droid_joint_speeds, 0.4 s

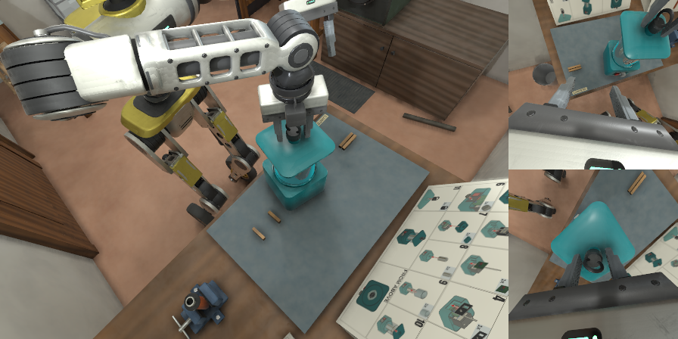R joints 125 7 -121 77 -50 77 106, 474 -18 255, 1 0 -100, 76 64 0, 44. L joints 58 56 -31 130 -99 93 22, 413 182 270, 45 -36 -82, -63 -78 0, 65. Torso joints 399. Base. Camera 648 -292 707, -37 32 -87, 81 57 -14

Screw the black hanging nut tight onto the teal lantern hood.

[0.02, 0.00, 0.02, -0.02, 0.01, 0.03, -0.01, 0.60, 0.00, 0.00, 0.00, 0.00, 0.00, 0.00, 0.00, 0.41, 0.000, 0.000, 0.000, 0.000]
